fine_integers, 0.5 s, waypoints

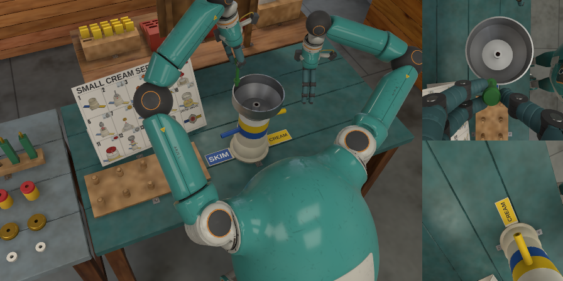R 395 -307 244, 0 -1 -100, -87 49 0, 126, tips 0 -99 128, 12 98 131, -12 97 132. L 422 -51 424, -5 -26 -97, -98 18 1, 11, tips 0 15 145, 12 -14 147, -12 -12 147. Base. Camera -264 448 1174, 51 -31 -80, -50 -87 2
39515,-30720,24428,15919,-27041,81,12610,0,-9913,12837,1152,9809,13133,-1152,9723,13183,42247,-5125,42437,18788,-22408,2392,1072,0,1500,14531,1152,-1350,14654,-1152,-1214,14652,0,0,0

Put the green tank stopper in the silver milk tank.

39511,-30760,24413,15922,-27049,72,12610,0,-9915,12839,1152,9789,13175,-1152,9863,13060,39537,-12043,37548,18790,-22406,2442,0,0,608,14192,1152,-752,14432,-1151,-638,14435,0,15,-3
